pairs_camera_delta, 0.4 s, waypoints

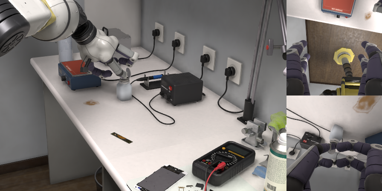R -81 -79 1646, 47 53 70, -80 -6 59, 0, tips -1 0 235, 29 18 173, -29 18 173, -29 -18 173. L -470 -273 1646, -2 92 39, 56 33 -76, 202, tips 29 117 235, 29 -117 235, -29 -117 235, -29 117 235. Camera 675, 2 -92 -39

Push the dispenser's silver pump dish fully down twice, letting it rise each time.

R: position x=-2 y=-23 z=-14 rotation rx=-0.6 ry=-0.3 rz=+0.5 thumb thumb_x=+1 thumb_y=+0 thumb_z=+0 index index_x=+0 index_y=+0 index_z=+0 middle middle_x=+0 middle_y=+0 middle_z=+0 ring ring_x=+0 ring_y=+0 ring_z=+0 | L: position x=+0 y=+0 z=+1 rotation rx=-0.1 ry=+0.0 rz=+0.0
